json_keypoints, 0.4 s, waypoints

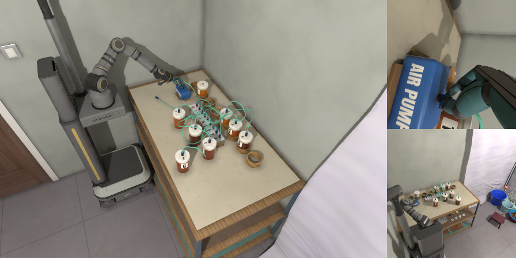R 622 -3 87, 44 -53 -72, 77 64 0, 1, tips 14 30 104, 13 50 106, 6 38 53. Base. Camera 58 -1353 1187, 30 61 -73, 90 -43 0
{"arm": {"points": [569.3, 61.1, 173.7, 614.2, -9.9, 87.3, 630.5, 3.7, 87.2], "thumb": [13.7, 29.9, 104.0], "index": [13.2, 49.6, 105.7], "middle": [5.7, 37.9, 52.6]}, "base": [0.0, 0.0, 0.000]}

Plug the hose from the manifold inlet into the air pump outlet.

{"arm": {"points": [569.9, 59.8, 175.4, 614.6, -10.9, 88.9, 630.0, 1.8, 88.8], "thumb": [18.9, 48.8, 96.0], "index": [17.5, 28.6, 96.7]}, "base": [0.1, 0.0, 0.000]}
